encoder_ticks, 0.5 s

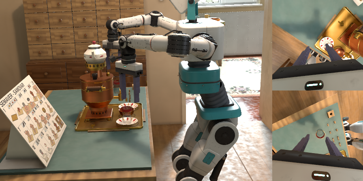R joints 111 54 -109 90 -77 87 -26, 498 -326 173, 1 2 -100, -87 50 0, 74. L joints 117 63 -112 119 102 -86 -82, 390 282 166, 1 -1 -100, 71 -70 1, 72. Torso joints 329. Base. Camera 329 1913 675, 2 -96 -28, -100 -1 -4
3311,2664,803,3076,1168,3036,1750,74,3380,2770,775,3399,3204,1067,1115,72,329,0,0,2048

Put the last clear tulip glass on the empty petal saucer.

3274,2666,766,3132,1135,2970,1794,74,3379,2767,774,3396,3203,1064,1114,72,330,0,0,2048
